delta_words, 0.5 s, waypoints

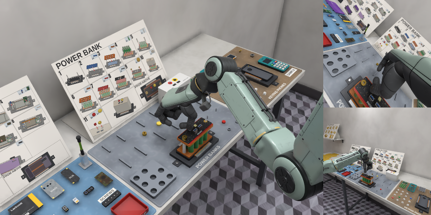R 24 744 807, 0 100 0, -92 1 38, 12, tips 22 34 128, 23 78 131, 8 53 90, -13 48 80. Base. Camera 1665, -2 64 77, 100 3 0

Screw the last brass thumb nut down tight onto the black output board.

R left 102 down 41 away 65 tipaway 0 close 1t500500500i500500500m500500500r500500500 B500500500
